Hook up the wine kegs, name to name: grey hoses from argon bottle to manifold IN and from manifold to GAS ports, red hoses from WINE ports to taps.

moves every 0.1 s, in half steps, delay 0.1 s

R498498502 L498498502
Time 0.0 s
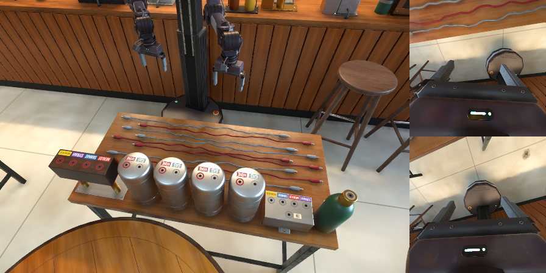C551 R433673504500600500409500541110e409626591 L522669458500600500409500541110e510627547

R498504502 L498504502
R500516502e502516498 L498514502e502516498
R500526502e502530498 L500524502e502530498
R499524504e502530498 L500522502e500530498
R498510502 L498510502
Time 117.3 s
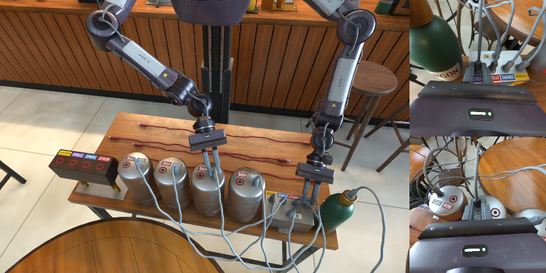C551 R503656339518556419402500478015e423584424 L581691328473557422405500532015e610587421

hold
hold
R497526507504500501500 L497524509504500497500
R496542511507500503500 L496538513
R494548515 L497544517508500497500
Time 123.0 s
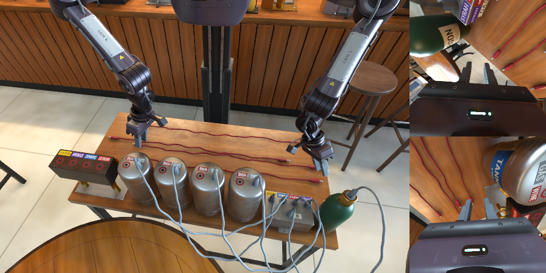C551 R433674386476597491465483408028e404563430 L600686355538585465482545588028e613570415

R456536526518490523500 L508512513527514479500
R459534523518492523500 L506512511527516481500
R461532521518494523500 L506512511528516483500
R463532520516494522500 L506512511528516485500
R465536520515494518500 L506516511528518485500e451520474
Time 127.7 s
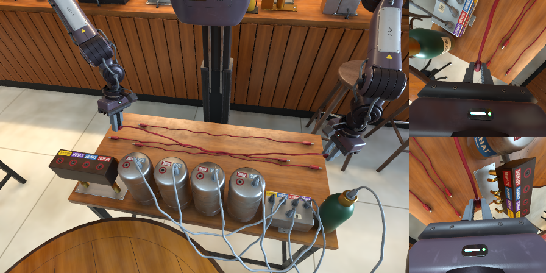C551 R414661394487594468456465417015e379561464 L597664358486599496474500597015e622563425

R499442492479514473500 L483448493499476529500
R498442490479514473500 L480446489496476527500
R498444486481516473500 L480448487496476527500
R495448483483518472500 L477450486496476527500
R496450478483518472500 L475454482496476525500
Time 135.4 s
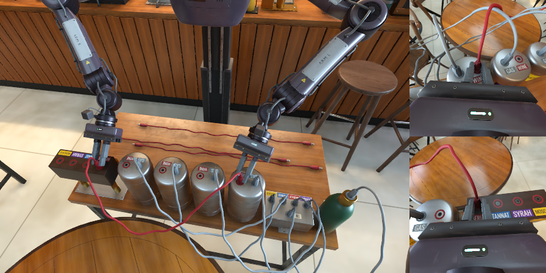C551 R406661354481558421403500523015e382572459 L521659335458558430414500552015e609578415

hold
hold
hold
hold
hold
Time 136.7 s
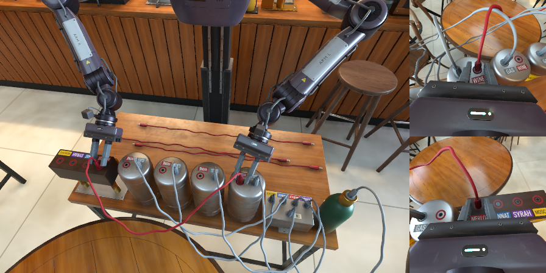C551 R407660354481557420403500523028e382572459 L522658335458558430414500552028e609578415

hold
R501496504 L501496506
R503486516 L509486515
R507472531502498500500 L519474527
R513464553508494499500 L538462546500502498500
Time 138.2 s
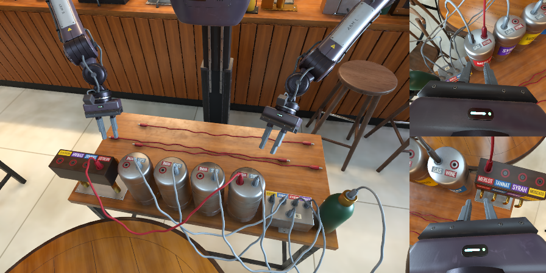C551 R413657380505588453401497484028e376561472 L546652357460570440427515566028e627565436

R508524535525472504500 L544516531505512481500
R509526539525470504500 L546520533507512479500
R507526543523470506500 L548522534508514476500
R506526546521470507500 L551524536508514474500
R506526548519468507500 L551524538508514474500
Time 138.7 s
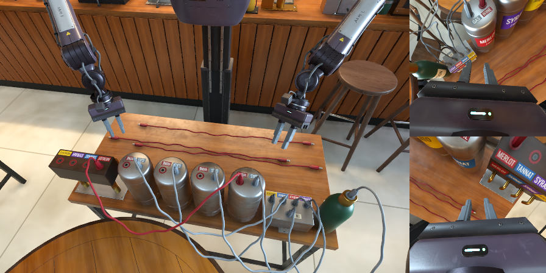C551 R415664390511597476410499457028e378560466 L558657366469580450440524576028e630562442

R507528552520468509500e512496465 L552528542509514472500
R505528554520470511500e513500467 L552530544511514472500
R505526552518470513500e511502472 L556530543511516472500
R504530558516468513500e512506474 L558532545511516470500
R504528558514468514500e512502474 L557534547513516467500
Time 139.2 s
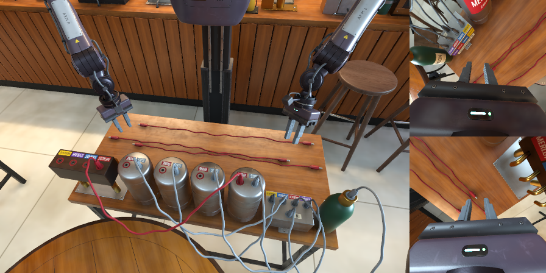C551 R417672404505600497426502432028e380560459 L573666377485591461459530586028e632560446

R502528560513470516500e512508476 L555536548513516467500
R502526560513472518500e511524482 L555536548513516467500
R502526560513472518500e511530484 L555536548513514467500
R501526557511474518500e514522477 L552534544513514467500
R501524555509476519500e521516468 L548534543515516467500
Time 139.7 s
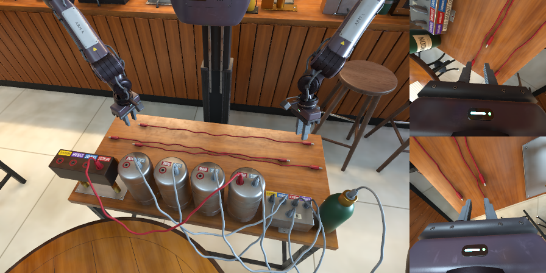C551 R417680420488599509448501415028e383564455 L588676390509596473482528594028e631561444

R501524553510476521500 L545532539515516467500
R500522547508478523500 L541530538515514469500e481518457
R499522545508480523500 L538530534515514469500e476522451
R499522541508480523500 L535528529515516469500
R498524539508480525500 L534530533517516469500
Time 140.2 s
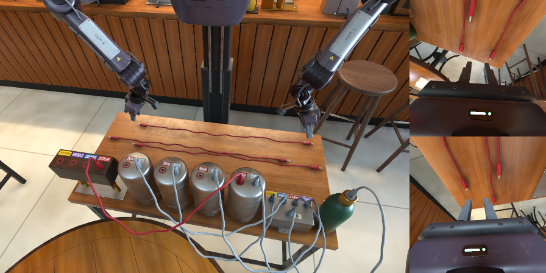C551 R417686433466593512467500406028e390570445 L600685399535592484503516599028e627566435

R501526540506482525500 L534532533515514469500
R501532540506484525500 L534538531513514471500
R500536538506488521500 L534542531512512476500
R501534528502492514500 L524538524508506485500
R501528516 L511528514
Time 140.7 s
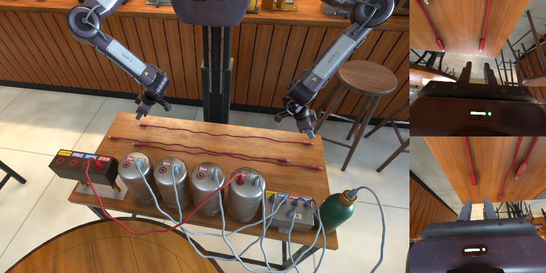C551 R418695443445583511481501402028e404583435 L610695407555583490518500598028e618577425

R497516509 L501514506
L498504502500500500500
hold
hold
hold
hold
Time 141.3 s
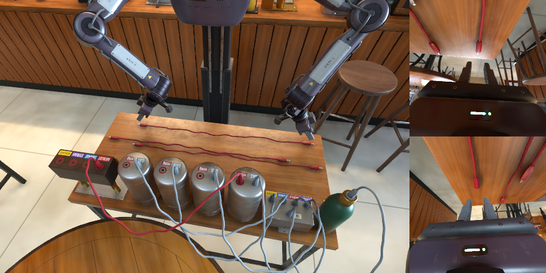C551 R417698444444582510482500402028e407587435 L610698408556582490518500598028e616580423

hold
L498496500
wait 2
L498498502
hold
R500512502500500500493 L498510502500500500493
R500534502 L499532504
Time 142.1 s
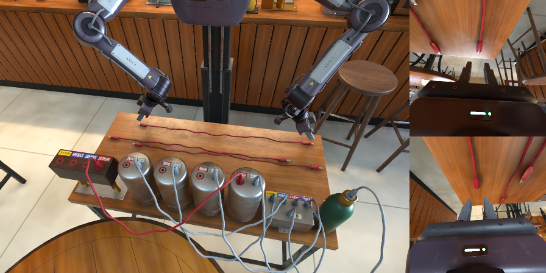C551 R418698444444582510482500402028e407587435 L610698408556582490518500598028e616579423

R500554502 L499552504
R500562502 L498562502
R500554502e514540520 L498552502e469532485
R500534502e502530522 L498530502
R499516504e500516514 L498512502
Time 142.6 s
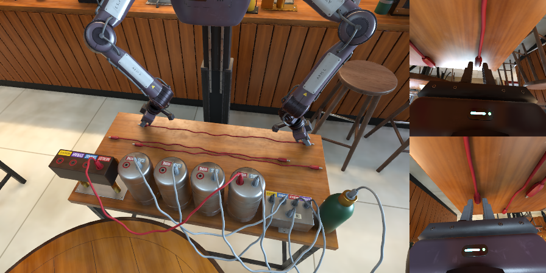C551 R418711444444582511482500402021e411596437 L610711408557582490518499598021e610587420

hold
hold
R498500502500500500500
R498500502500500500478 L500500502500500500478
hold
hold
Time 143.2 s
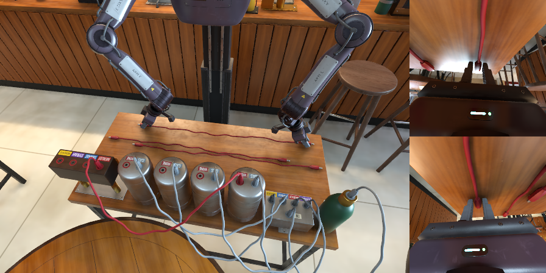C551 R418713444444582510482500402022e411597439 L610713408556582490518500598021e609588420

hold
hold
hold
hold
hold
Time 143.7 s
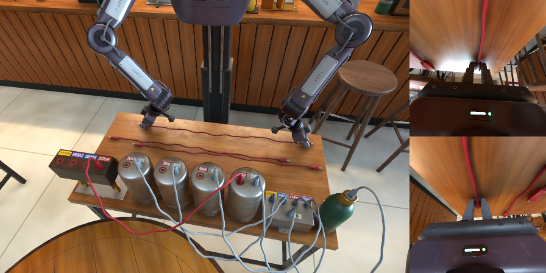C551 R418713444444582510482500402015e411597439 L610713408556582490518500598015e609588420

R500482502 L499482504
R500460500 L498458502
R501430492497504494500 L493428493498496502500
R500410486492508489500 L490408488497492507500
R496406478487512484500 L486404480496488511500
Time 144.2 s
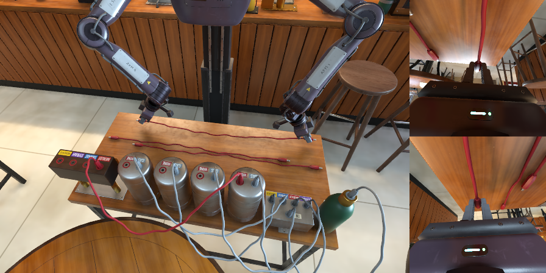C551 R418702443446584510480499402015e406592439 L609702407555583490516501599015e613583422

R496414474484514478500 L484410478494486515500
R495426472484516474500 L484422476493484517500
R495434470481518473500e432428566 L485434474491482520500
R495442470481520473500 L485442472491482520500
R495446468482520475500 L485444472491482520500
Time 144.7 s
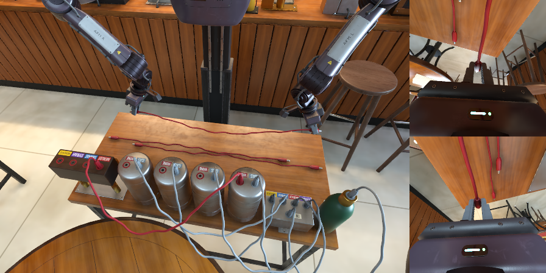C551 R417681435467594502464490407015e386572452 L605680400542590492501509600015e625568432

R494446465482520475500 L485446470491482520500
R494446463482520475500 L482446466491482520500
R491444461482522475500 L480444463490484522500
R491444457482522475500 L481442459490484522500
R492442451482522477500 L478440455490482522500
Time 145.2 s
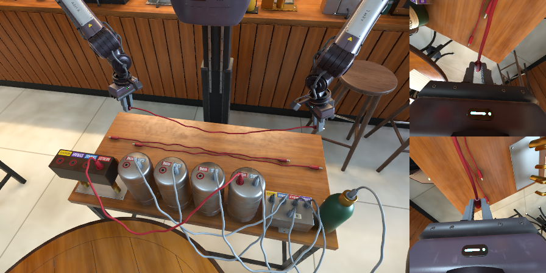C551 R416666424490599490444486419015e376562475 L601665390525596489482516597015e630561441

R491442447482522477500 L476440451490482522500
R489444445482524479500 L475444449488484522500
R488446443482524479500 L473444448488484522500
R488446443482524479500 L471446448488484522500
R488448443482526479500 L469448448486484523500
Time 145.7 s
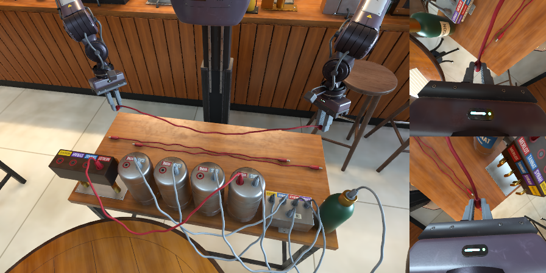C551 R413650409507596474425488435015e374558488 L594649376507598481463520591015e631558445

R486450442483526481500 L467450447486484525500
R486452440481526481500 L464452445486484525500
R485456438481526481500 L462456444484484527500
R485462438481528483500 L460460444484484527500
R485464438479528485500 L458464444484486527500
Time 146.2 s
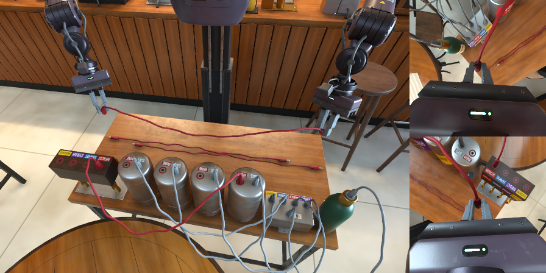C551 R409637391515588455409494458015e374557491 L584637360488594468445521581015e631557445

R483468436480528487500 L454466441484486527500
R481472434480528487500 L450472442483486529500
R480476432478528490500e499498472 L446478442483488531500
R481480434476528492500e503498471 L440482443483488531500
R479482437477528494500 L432486449483490531500e489504471
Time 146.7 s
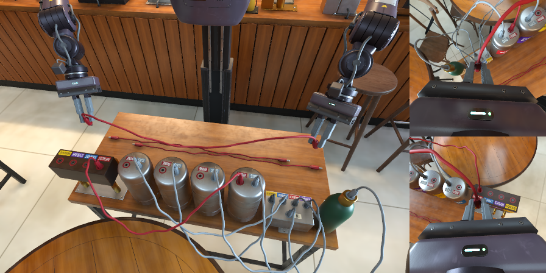C551 R404629371508574433401500487015e374557486 L568629342467580450429514569015e630559440

R480488444477526498500 L418490457483492531500e488504467
R481490450478524500500 L405490465483492529500
R485492460482520499500 L397492479486492525500
R486490468484514501500 L391492490490496522500
R488494478488510502500 L390494496492498515500
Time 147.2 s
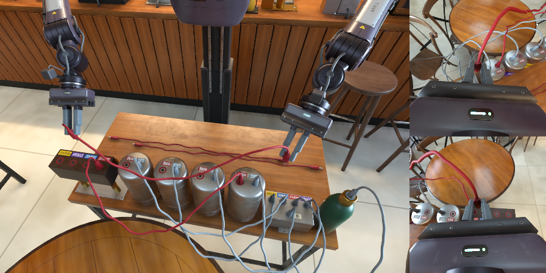C551 R399627358495562422400501507015e375559481 L545627333454564438422504563015e626561432

R491496483492506501500 L391496502496498511500
R492498487496504501500 L392496508497498507500e455516441
R492498491 L395498514497500505500e452516443
R495496493498500500500 L395498516e446516442
R495498497 L396500520e435518442
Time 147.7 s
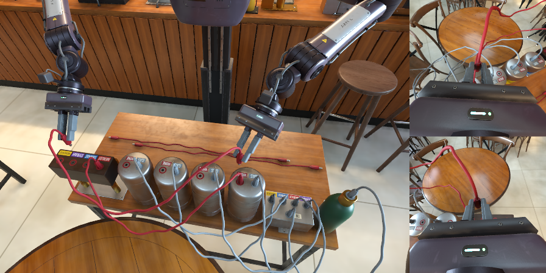C551 R397627353491557419401500511015e375560477 L512627334449557436421500562015e613567415

R496500501 L396498522e432518445
R496498503 L396500522e426520448
R497500505 L396500524e421518451
R499500504 L397500526e417516455
R499504504 L399502527e414518462
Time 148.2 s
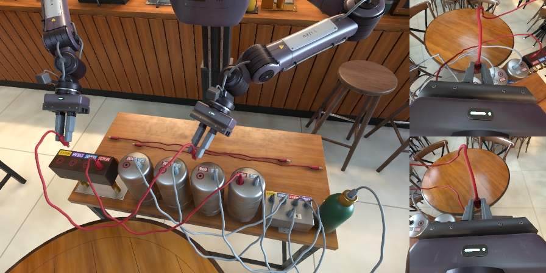C551 R395627353491557418401500511015e375560477 L486627339450557436421500562015e598571404

R499506506 L401506527e410520469
R499508506 L399508525e406520473
R499510506 L399508525e403518480
R499514506 L401512527e403520488
R501518506 L403516528e402522496
